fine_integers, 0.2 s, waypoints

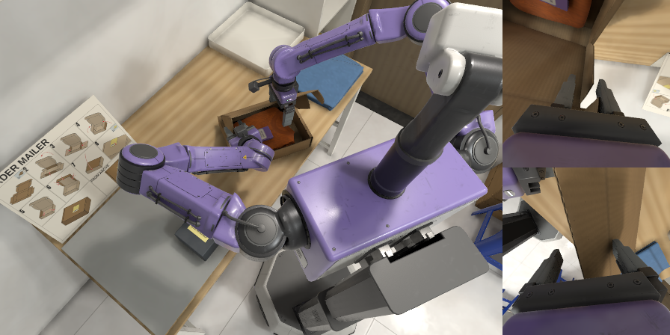R 477 -2 1012, 0 0 -100, 100 -1 0, 94. L 500 151 963, 87 4 -49, -9 99 -8, 40. Base. Camera -90 322 1867, 43 -16 -89, -38 -92 -1
47705,-151,101227,22334,22080,39,9400,49952,15145,96303,-1386,20757,-257,4036,0,0,0

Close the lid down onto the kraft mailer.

47706,-190,101215,22332,22101,13,9400,48970,15200,95910,-945,20967,-205,4031,7,0,-3
